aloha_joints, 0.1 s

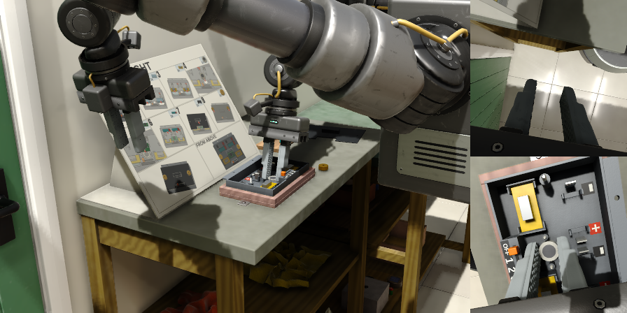R joints 93 11 -97 114 -68 -3 -81, 418 1 27, -1 26 -97, 100 6 0, 20. L joints 133 52 -125 113 -67 31 -116, 473 329 186, 2 -26 -97, -100 -5 0, 27. Torso joints 684. Base. Camera -169 944 486, 55 -76 -35, -82 -58 -3
[2.324, 0.912, -2.175, 1.966, -1.165, 0.536, -2.026, 0.25, 1.623, 0.195, -1.692, 1.997, -1.190, -0.044, -1.407, 0.18, 0.684, 0.000, 0.000, 0.000]

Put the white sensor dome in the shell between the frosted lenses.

[2.324, 0.912, -2.175, 1.965, -1.165, 0.537, -2.026, 0.25, 1.623, 0.195, -1.691, 1.996, -1.190, -0.043, -1.407, 0.32, 0.684, 0.000, 0.000, 0.000]
